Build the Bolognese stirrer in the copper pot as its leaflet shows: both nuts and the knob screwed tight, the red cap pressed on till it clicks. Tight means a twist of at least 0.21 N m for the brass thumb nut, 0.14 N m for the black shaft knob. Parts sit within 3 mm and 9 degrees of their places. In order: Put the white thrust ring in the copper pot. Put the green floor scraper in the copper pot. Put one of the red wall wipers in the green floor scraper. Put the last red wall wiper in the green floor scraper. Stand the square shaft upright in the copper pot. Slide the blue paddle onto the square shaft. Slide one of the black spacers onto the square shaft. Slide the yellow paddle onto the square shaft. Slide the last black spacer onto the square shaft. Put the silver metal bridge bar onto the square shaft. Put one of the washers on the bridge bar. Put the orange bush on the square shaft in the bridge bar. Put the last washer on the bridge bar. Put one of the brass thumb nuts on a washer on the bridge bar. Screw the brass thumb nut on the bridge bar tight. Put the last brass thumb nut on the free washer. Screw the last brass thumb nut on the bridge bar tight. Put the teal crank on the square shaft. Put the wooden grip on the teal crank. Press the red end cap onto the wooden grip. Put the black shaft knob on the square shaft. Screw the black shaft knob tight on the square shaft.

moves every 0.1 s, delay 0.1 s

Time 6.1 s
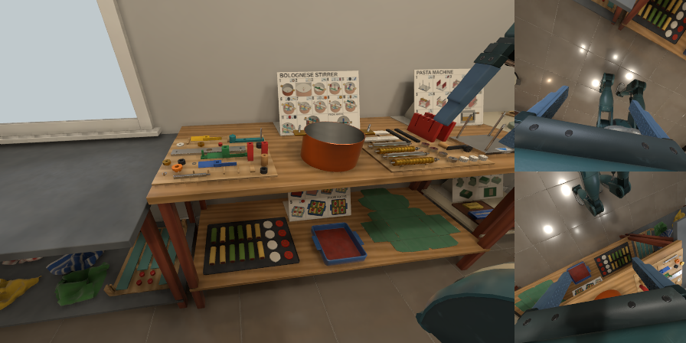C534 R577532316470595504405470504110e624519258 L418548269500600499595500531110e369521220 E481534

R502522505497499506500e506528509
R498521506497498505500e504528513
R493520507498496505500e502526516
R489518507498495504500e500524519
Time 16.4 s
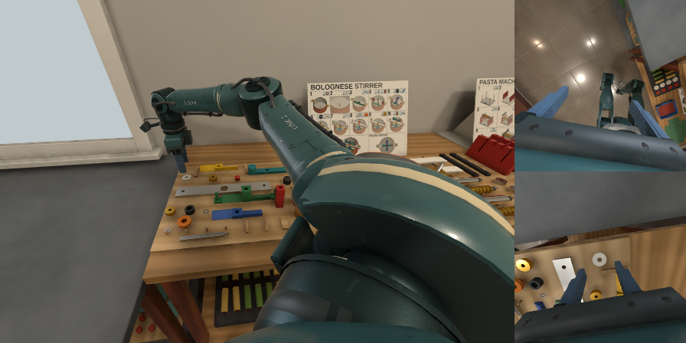C536 R437598387500600500482500598052e502533350 L409547212500600499557500582110e399519144 E444536

R500516499
R500523499
R500525499
R500521500
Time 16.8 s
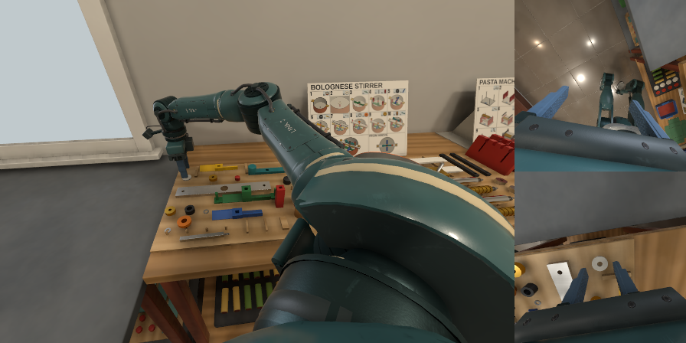C536 R437605387500600500482500598046e502536350 L409547212500600499557500582110e399519144 E444536

R500515500
R500507500
R500503500
hold
R500503500500500500475
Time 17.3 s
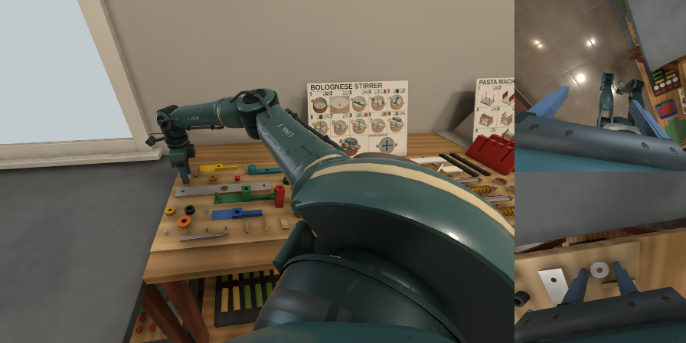C536 R437610387500600500482500598046e501539351 L409547213500600499557500582110e399519144 E444536

hold
hold
hold
hold
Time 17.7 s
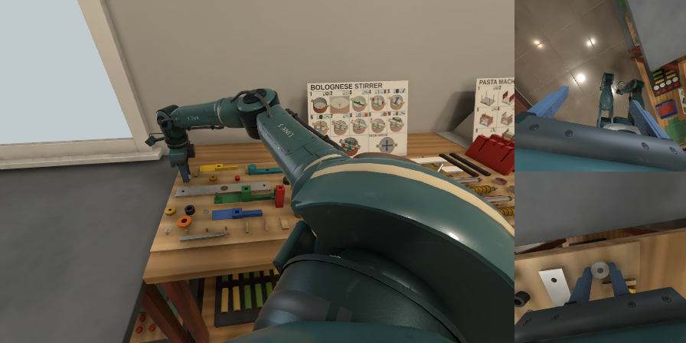C536 R437610387500600500482500598031e501539351 L409547213500600499557500582110e399519144 E444536

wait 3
R501493500
R501483500
R502468499e505482500
R504460497e507478500
